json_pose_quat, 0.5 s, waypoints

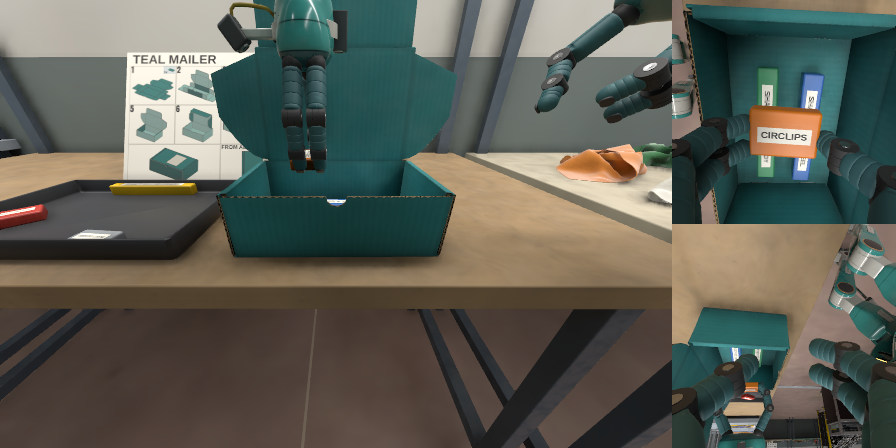R 443 -243 970, -13 56 -82, -98 -22 0, 40, tips 0 -29 146, 12 28 146, -12 28 147. L 483 30 910, 3 -1 -100, 100 -1 3, 49, tips 0 33 145, 12 -33 146, -12 -33 146. Base. Head 0 28. Camera 190 0 964, 88 0 -47, 0 -100 0
{"right": {"position": [0.443, -0.243, 0.970], "rotation": [0.188, -0.743, 0.597, 0.236], "gripper": 0.040, "thumb": [0.000, -0.029, 0.146], "index": [0.012, 0.028, 0.146], "middle": [-0.012, 0.028, 0.147]}, "left": {"position": [0.483, 0.030, 0.910], "rotation": [0.013, 0.710, 0.704, 0.007], "gripper": 0.049, "thumb": [0.000, 0.033, 0.145], "index": [0.012, -0.033, 0.146], "middle": [-0.012, -0.033, 0.146]}, "base": [0.000, 0.000, 0.000], "head": [0.000, 0.490]}

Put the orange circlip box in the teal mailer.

{"right": {"rotation": [0.189, -0.743, 0.597, 0.236], "thumb": [0.000, -0.030, 0.145], "middle": [-0.012, 0.029, 0.146]}, "left": {"position": [0.486, -0.064, 0.881], "rotation": [0.029, 0.709, 0.705, 0.019], "gripper": 0.034, "thumb": [0.000, 0.009, 0.138], "index": [0.012, -0.014, 0.142], "middle": [-0.012, -0.012, 0.141]}}
